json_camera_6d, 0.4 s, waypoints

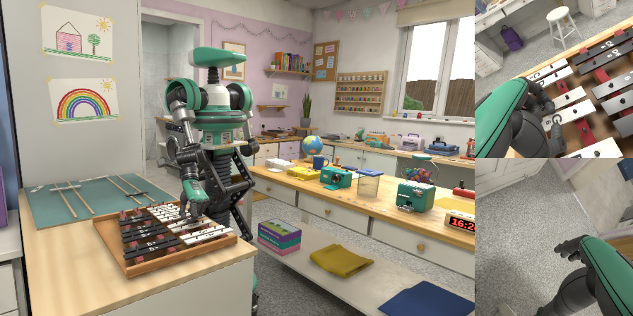R -205 -39 2036, 24 96 15, -75 9 66, 96, tips 15 -12 123, 21 106 124, 4 106 125, -13 107 122, -28 104 102. L -163 207 959, -22 98 5, -62 -18 76, 8, tips 18 -30 107, 19 -61 109, 6 -45 63, -10 -43 56, -22 -42 51. Base. Camera 442, 3 -98 -20
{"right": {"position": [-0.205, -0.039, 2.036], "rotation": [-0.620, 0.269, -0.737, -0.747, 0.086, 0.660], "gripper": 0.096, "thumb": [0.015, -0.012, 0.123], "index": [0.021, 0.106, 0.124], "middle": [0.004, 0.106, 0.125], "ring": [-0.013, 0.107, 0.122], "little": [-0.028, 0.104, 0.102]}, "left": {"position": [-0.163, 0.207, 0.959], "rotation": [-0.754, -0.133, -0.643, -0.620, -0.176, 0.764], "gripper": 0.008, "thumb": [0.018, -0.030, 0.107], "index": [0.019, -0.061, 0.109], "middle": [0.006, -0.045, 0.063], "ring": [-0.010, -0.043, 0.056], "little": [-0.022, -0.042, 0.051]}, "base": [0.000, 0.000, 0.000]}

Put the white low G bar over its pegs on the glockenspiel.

{"right": {"position": [-0.205, -0.039, 2.036], "rotation": [-0.620, 0.269, -0.737, -0.747, 0.087, 0.660], "gripper": 0.096, "thumb": [0.015, -0.012, 0.123], "index": [0.021, 0.106, 0.124], "middle": [0.004, 0.106, 0.125], "ring": [-0.013, 0.107, 0.122], "little": [-0.028, 0.104, 0.102]}, "left": {"position": [-0.163, 0.209, 0.959], "rotation": [-0.754, -0.133, -0.643, -0.620, -0.176, 0.764], "gripper": 0.010, "thumb": [0.018, -0.028, 0.107], "index": [0.019, -0.062, 0.109], "middle": [0.006, -0.044, 0.063], "ring": [-0.010, -0.043, 0.056], "little": [-0.021, -0.041, 0.052]}, "base": [0.000, 0.000, 0.000]}
